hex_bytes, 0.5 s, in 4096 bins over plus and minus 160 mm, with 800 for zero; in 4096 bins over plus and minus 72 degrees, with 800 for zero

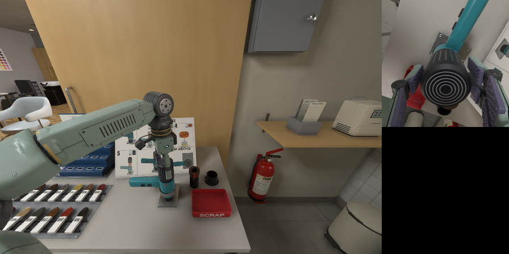R -96 341 371, 0 100 0, -46 0 89, 68. Camera 1316, 0 42 91, 100 0 0

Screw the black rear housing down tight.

800800800800800805973
